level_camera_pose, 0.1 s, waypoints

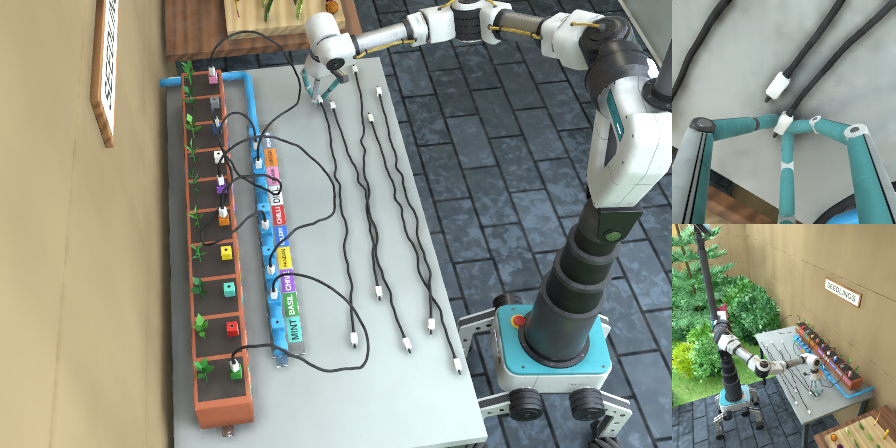R -49 1484 1628, -6 97 23, -94 2 -34, 8, tips 0 -13 198, 2 8 196, -5 8 197. Base. Camera 2294, 0 78 62, 100 0 0
R488871657494597523406502466008t500500500i500500500m500500500 B500500500

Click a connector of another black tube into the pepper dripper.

R488872657485591539419511442043t500532486i470476481m533476479 B500499500
